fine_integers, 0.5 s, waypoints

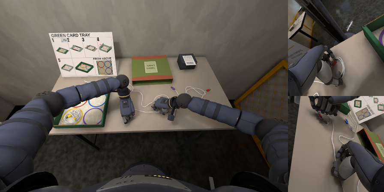R 476 -93 796, 0 1 -100, 53 85 1, 3, tips 18 34 107, 18 60 108, 6 44 74, -10 40 66, -21 39 59. L 440 109 812, 5 1 -100, 98 20 5, 30, tips 16 -16 107, 16 -78 108, 7 -43 74, -10 -40 66, -21 -39 59. Base. Head 0 54. Camera 123 0 1462, 58 0 -81, 0 -100 0
47631,-9350,79569,8589,30190,120,293,1772,3401,10650,1810,5989,10763,628,4399,7449,-957,4024,6637,-2132,3918,5918,44033,10874,81183,19697,24083,579,2973,1561,-1572,10695,1620,-7774,10774,662,-4317,7385,-955,-4028,6585,-2100,-3910,5946,0,0,0,2,9484

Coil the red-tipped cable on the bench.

47539,-9409,79332,8595,30215,61,382,1807,3347,10699,1710,6056,10798,622,4355,7401,-958,4026,6593,-2138,3922,5869,45340,10531,80212,24576,18968,365,2977,1609,-1548,10688,1575,-7822,10768,661,-4318,7395,-959,-4039,6560,-2077,-3904,5947,1,3,-3,6,9484
